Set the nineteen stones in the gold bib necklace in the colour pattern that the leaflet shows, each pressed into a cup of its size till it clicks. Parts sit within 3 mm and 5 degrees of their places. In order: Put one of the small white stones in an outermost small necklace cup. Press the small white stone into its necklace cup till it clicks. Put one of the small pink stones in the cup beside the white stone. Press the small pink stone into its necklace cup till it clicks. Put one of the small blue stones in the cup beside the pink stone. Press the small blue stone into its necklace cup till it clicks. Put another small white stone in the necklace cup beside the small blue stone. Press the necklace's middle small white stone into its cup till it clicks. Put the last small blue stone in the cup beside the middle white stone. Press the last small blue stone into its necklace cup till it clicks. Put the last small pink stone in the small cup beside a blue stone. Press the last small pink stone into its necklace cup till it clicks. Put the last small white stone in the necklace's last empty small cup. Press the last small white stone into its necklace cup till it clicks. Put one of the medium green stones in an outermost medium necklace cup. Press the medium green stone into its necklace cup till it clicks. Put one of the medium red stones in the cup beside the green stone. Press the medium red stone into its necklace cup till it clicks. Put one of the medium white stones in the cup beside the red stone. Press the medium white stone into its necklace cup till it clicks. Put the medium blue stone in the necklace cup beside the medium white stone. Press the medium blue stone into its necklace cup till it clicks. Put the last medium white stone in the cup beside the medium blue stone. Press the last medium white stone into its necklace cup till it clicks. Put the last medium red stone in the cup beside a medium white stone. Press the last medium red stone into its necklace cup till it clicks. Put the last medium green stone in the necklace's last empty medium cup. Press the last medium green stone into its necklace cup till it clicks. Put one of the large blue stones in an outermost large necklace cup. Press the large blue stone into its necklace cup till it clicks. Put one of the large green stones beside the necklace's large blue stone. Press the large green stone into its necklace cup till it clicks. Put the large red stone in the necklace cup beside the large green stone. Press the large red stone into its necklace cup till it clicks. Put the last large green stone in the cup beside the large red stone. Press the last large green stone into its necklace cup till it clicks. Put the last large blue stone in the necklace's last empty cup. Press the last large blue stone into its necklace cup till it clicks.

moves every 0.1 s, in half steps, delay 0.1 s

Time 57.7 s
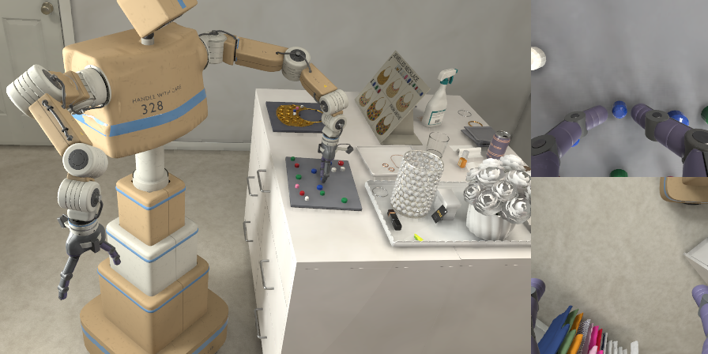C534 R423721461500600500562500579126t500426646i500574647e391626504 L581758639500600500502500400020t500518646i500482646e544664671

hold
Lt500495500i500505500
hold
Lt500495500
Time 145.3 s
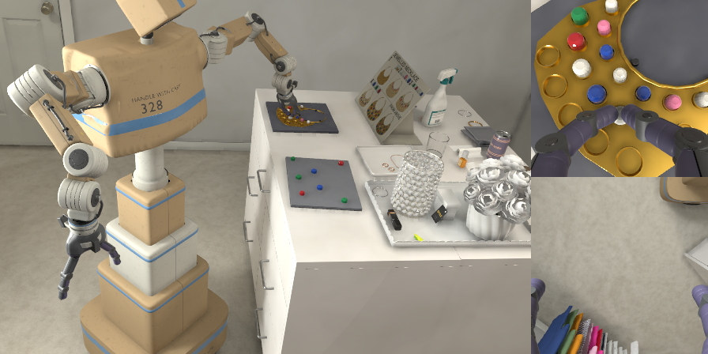C534 R423721462500600500562500579126t500426646i500574647e391626503 L555753752527585546586500450002t500510645i500492646e502659746

L510484420492516504500i500488500
L514490401491520506500t500508500
L514494396490522508500t500503500
L514496396490524508500i500498500
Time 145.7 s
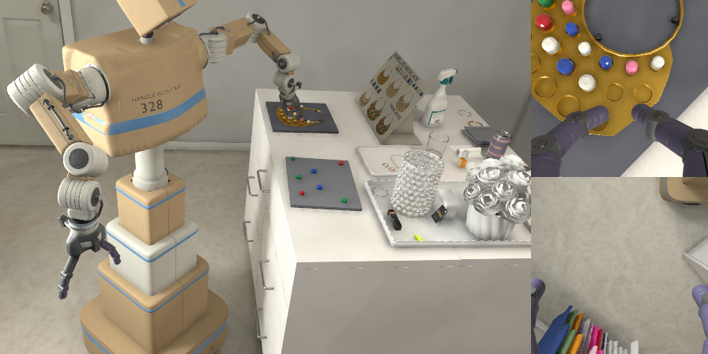C534 R423721461500600500562500579126t500426646i500574647e391626503 L558751736529588539580500440022t500520646i500481646e509660742

L513498395489524509500
L510498396491524510500
L509496393491526510500
L509496393492528509500
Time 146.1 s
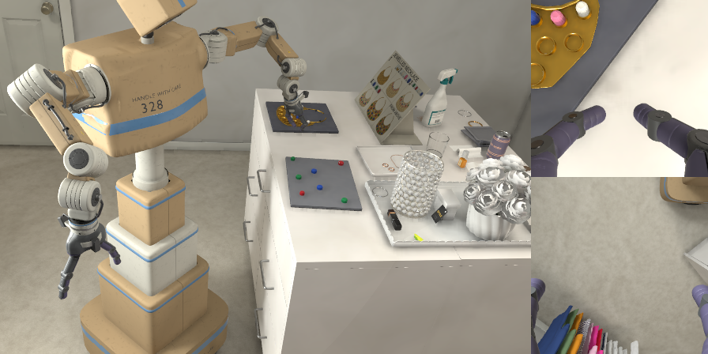C534 R423721461500600500562500579126t500426646i500574647e391626503 L562751710529592525566500425024t500521646i500480646e520661734

L508496395492530509500
L506496398492528512500
L504496394492528512500
L502498393492528512500
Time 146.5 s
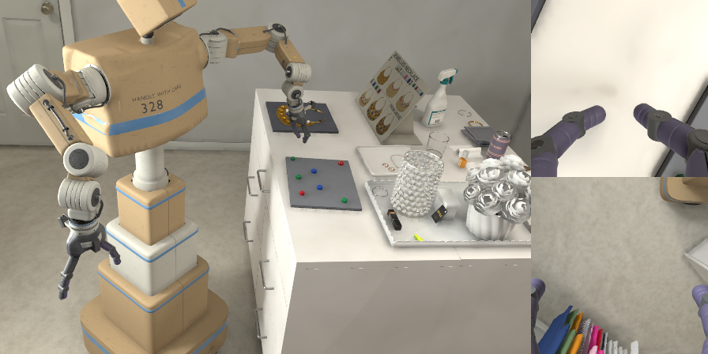C534 R423721461500600500562500579126t500426646i500574647e391626503 L564751687526595515549500413024t500521646i500480646e531662722

L501498392494530513500
L498496395494530513500e540496426
L497496394495530511500e539486418
L495496396495528511500e533488416
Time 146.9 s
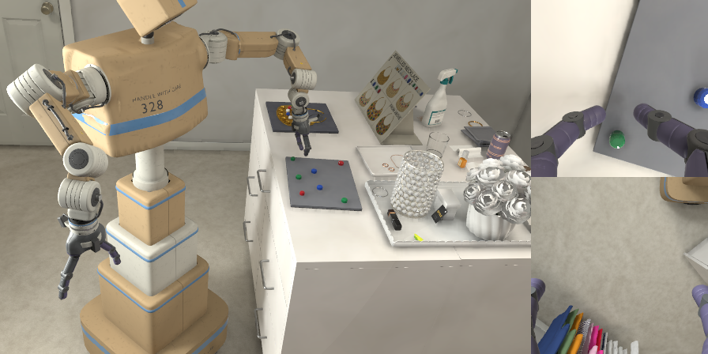C534 R423721461500600500562500579126t500426646i500574647e391626504 L564751664519598506529501404024t500521646i500480646e539661706

L494496395497528512500e528494408
L492496393497526512500
L492496393497526512500
L491498395498526513500
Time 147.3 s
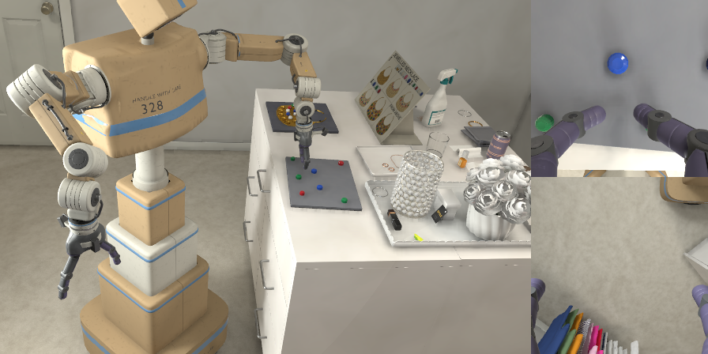C534 R423721461500600500562500579126t500426646i500574647e391626504 L563751641511599501509500400024t500521646i500480646e544660687

L489500394498524513500
L487502397499522512500e491494388
L490506411499518509500e488494396
L494508433498514506500e484504419
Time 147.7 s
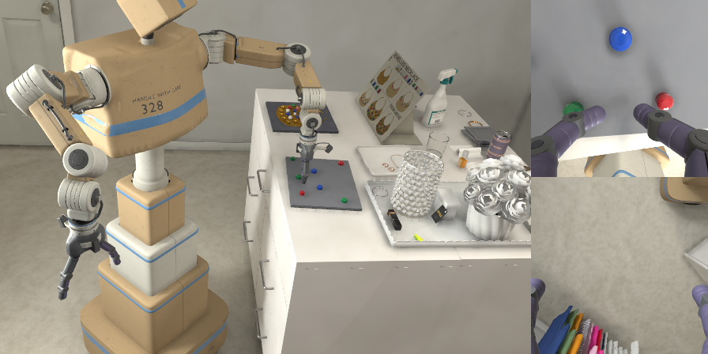C534 R423721461500600500562500579126t500426646i500574647e391626504 L561752619502600501493501400024t500521646i500480646e543659665

L495506465e490510454
L497500491e497502479
hold
hold
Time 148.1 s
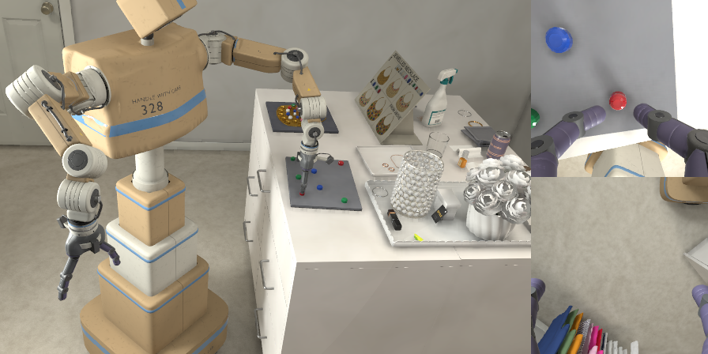C534 R423721461500600500562500579126t500426646i500574647e391626504 L560753614500600500490500401024t500521646i500480646e542660660

L499498504500500500500
hold
L499504504
L499516504
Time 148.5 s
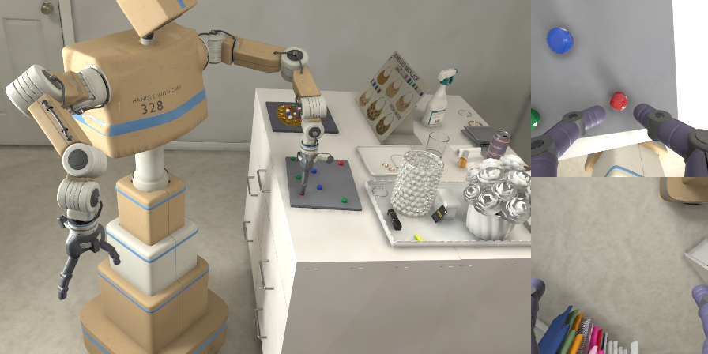C534 R423721461500600500562500579126t500426646i500574647e391626504 L560753614500600500490500401024t500521646i500480646e542660660

L501524506
L499524504
L499516502
hold
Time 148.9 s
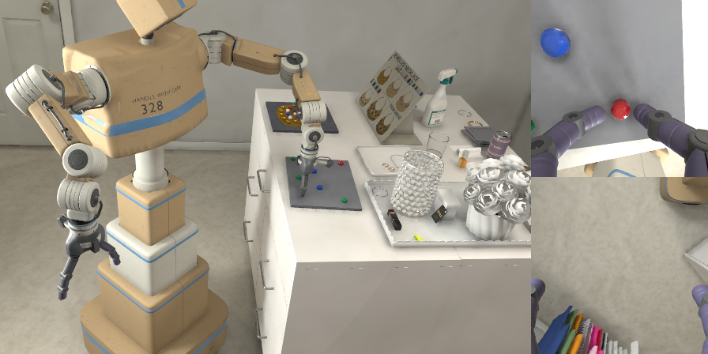C534 R423721461500600500562500579126t500426646i500574647e391626504 L561758614500600500490500401024t500520646i500480646e542663658

hold
hold
Lt500496500i500504500
hold
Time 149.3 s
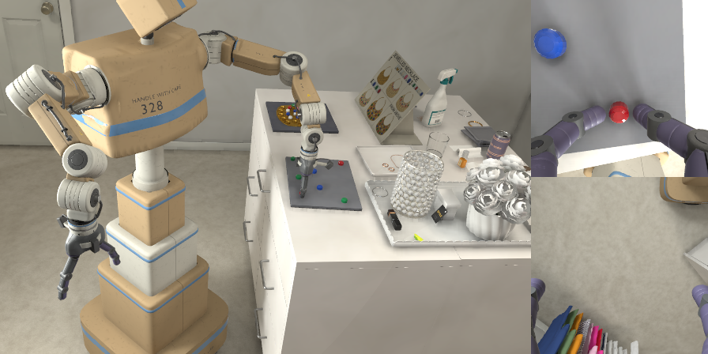C534 R423721461500600500562500579126t500426646i500574647e391626504 L561758614500600500490500401023t500520646i500480646e542663659

Lt500496500i500504500
Lt500496500i500504500
Lt500499500i500501500
Lt500499499i500502499
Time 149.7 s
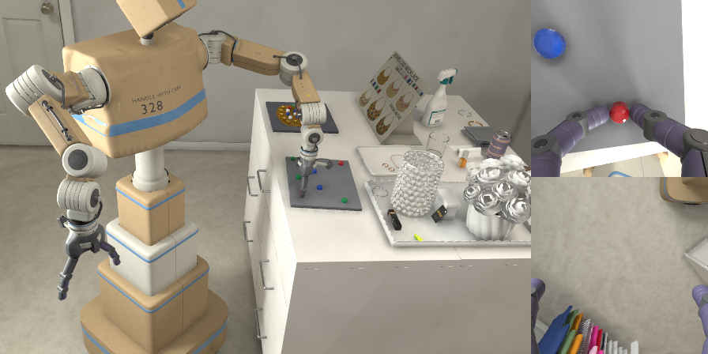C534 R423721461500600500562500579126t500426646i500574647e391626504 L561758614500600500490500401016t500516646i500484647e542663659

L498498506t500498499i500503499
L499482509
L498464513
L498460532500494500500
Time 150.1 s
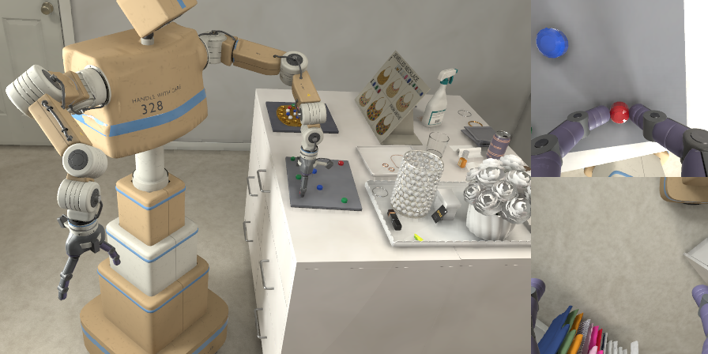C534 R423721461500600500562500579126t500426646i500574647e391626504 L561755615500600500490500401015t500516646i500484646e542661660

L499468559500484500500
L500480587499476502500
L499488608499470502500
L499494615502466501500
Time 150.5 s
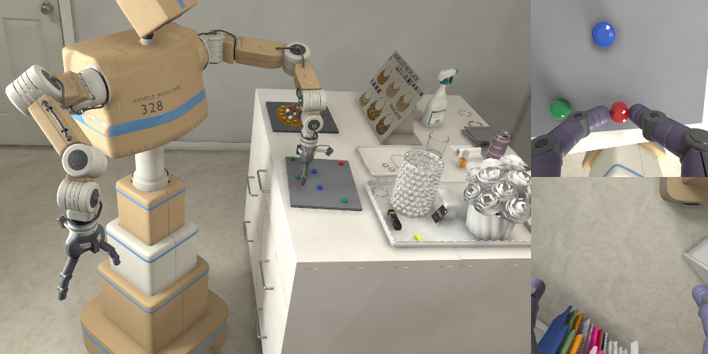C534 R423721461500600500562500579126t500426646i500574647e391626504 L560750631500600500505500400015t500516646i500484646e545659678

L498496617502464501500
L498496614500462500500
L499498613500462500500
L498498610502462501500
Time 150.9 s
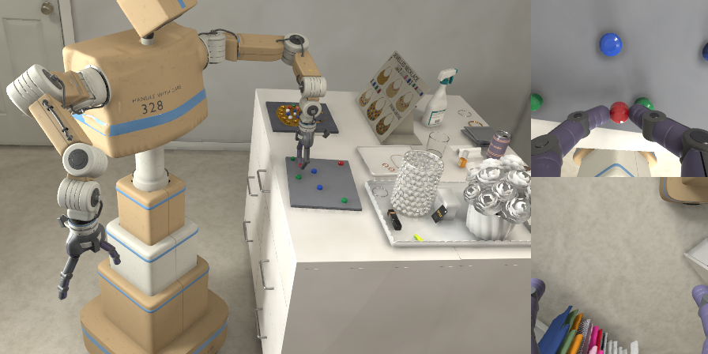C534 R423721461500600500562500579126t500426646i500574647e391626504 L560750655501600500532499405015t500516646i500484646e541659701

L497498611501460503500
L498498607500462500500
L499498605500462500500
L499498605502460501500
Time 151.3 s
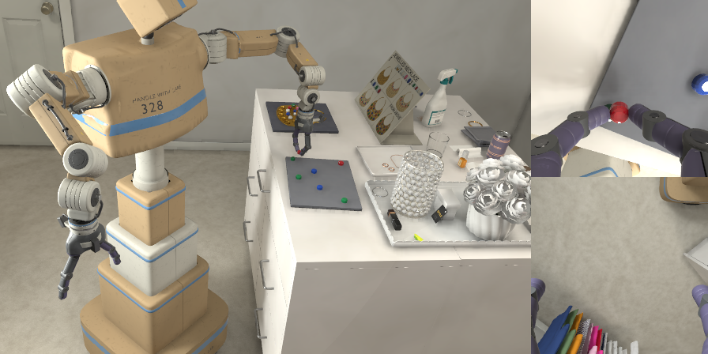C534 R423721461500600500562500579126t500426646i500574647e391626503 L560750676501600500555499416015t500516646i500484646e533660720

L497498604502460501500
L498498607502460501500
L499496605500462500500
L498496607501462498500
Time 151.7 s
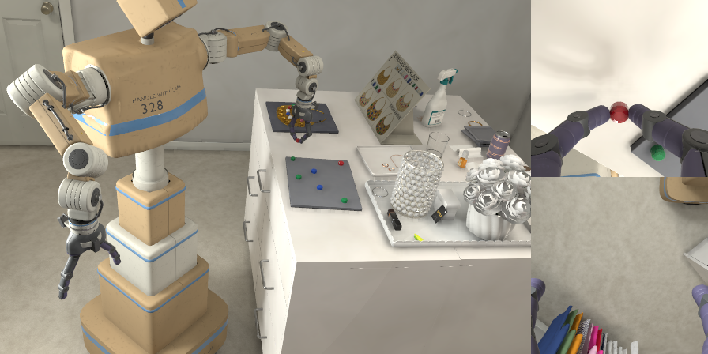C534 R423721462500600500562500579126t500426646i500574647e391626503 L560750701499600499579500439015t500516646i500484646e522660732

L498498610501462498500
L499498613501464498500
L497498611500464500500
L496498613502466501500
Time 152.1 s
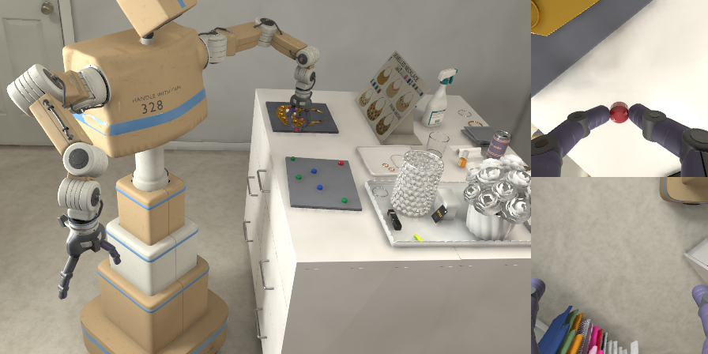C534 R423721462500600500562500579126t500426646i500574647e391626503 L560750725500600499593500463015t500516646i500484646e513660740

L498500610503468499500
L497504597503474499500
L499508574501480498500
L498516549
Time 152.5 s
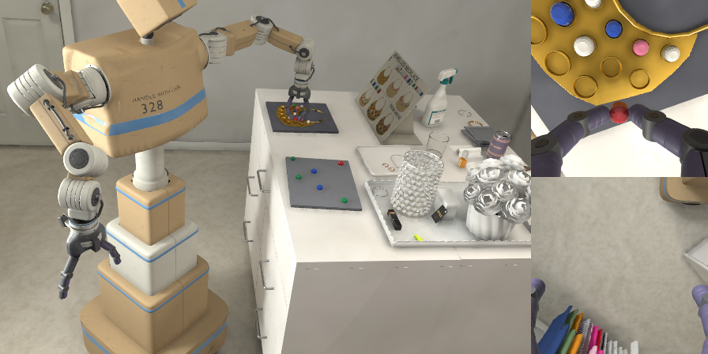C534 R423721462500600500562500579126t500426646i500574647e391626503 L559752745500600499598500482015t500516646i500484646e511660741

L498520528
L497514512503500499500
L498502503
hold
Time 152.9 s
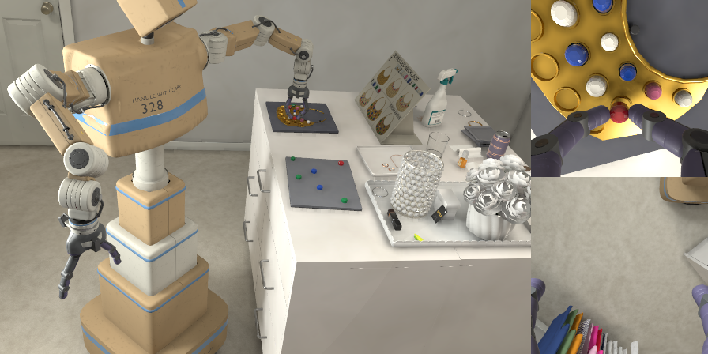C534 R423721462500600500562500579126t500426646i500574647e391626503 L560755749500600500599500484015t500516646i500484646e512660740

hold
hold
hold
L498498496
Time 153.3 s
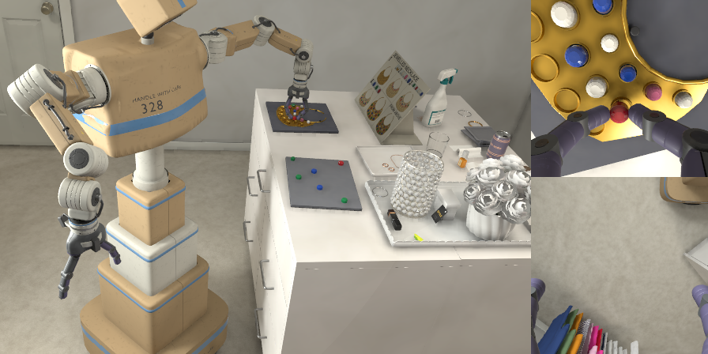C534 R423721462500600500562500579126t500426646i500574647e391626503 L560755749500600500599500483015t500516646i500484646e512660740

hold
hold
hold
L498500499
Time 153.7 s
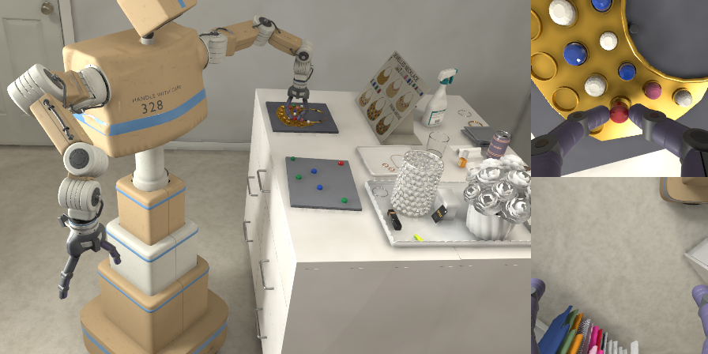C534 R423721462500600500562500579126t500426646i500574647e391626503 L560755748500600500599500483015t500516646i500484646e512660740

L498506499
L498508499
L498506499
hold
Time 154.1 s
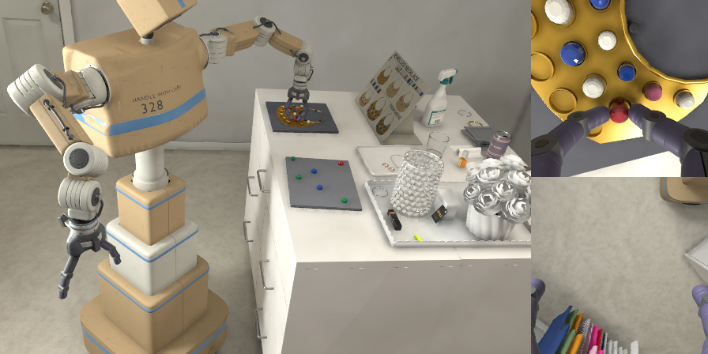C534 R423721462500600500562500579126t500426646i500574647e391626503 L560757748500600500599500483015t500516646i500484646e513661739

L497498501
hold
hold
Lt500499500
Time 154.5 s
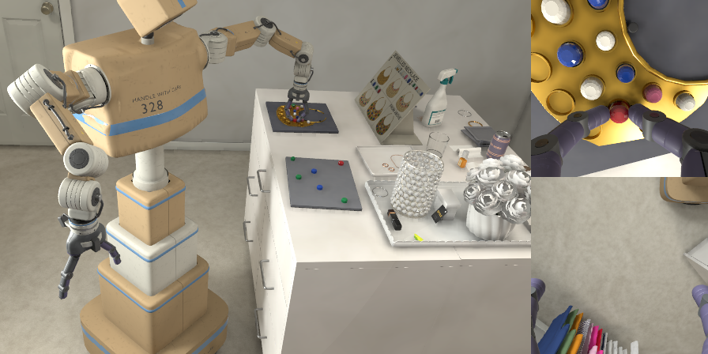C534 R423721462500600500562500579126t500426646i500574647e391626503 L560757748500600500599500483015t500516646i500484646e513661739

L497492501i500501500
L497482501t500501500i500499500
L496474499t500502500i500498500
L498480499i500498500
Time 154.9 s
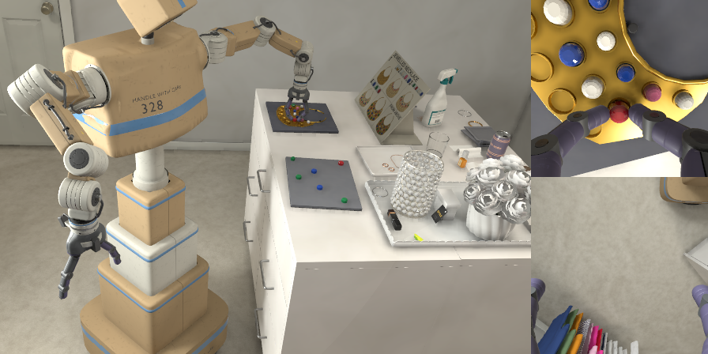C534 R423721462500600500562500579126t500426646i500574647e391626503 L560755748500600500599500483017t500517646i500483646e512660740

L498490499
Lt500501500
Lt500501500i500499500
L497498501t500495500i500505500
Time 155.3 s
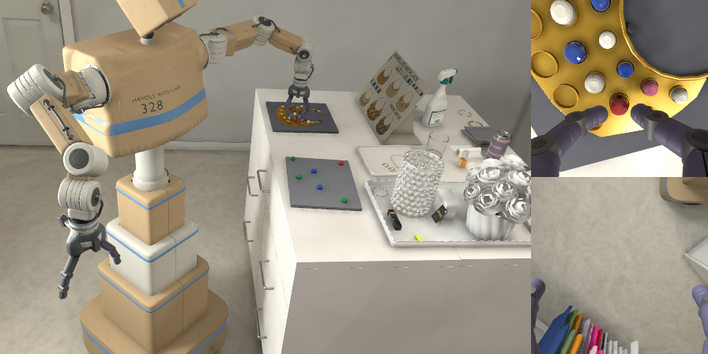C534 R423721462500600500562500579126t500426646i500574647e391626503 L560754748500600500599500483020t500518646i500482646e512660740

Lt500495500
L497500498
L497500498t500495500i500505500
L496502499t500495500i500505500
